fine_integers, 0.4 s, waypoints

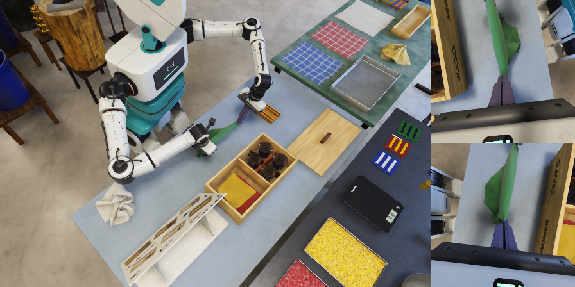R 390 -109 88, -8 29 -95, 98 -17 -13, 2. L 442 132 88, -19 -24 -95, -96 25 13, 2. Base. Camera 758 -686 1211, -26 48 -84, 85 53 4
39005,-10881,8769,-22007,-18182,-1878,204,44238,13176,8777,17563,-22300,954,200,0,0,0

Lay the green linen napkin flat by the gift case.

41921,-11501,5861,-22559,-18420,-1927,0,47097,12479,5827,18011,-22720,1155,101,2,6,2
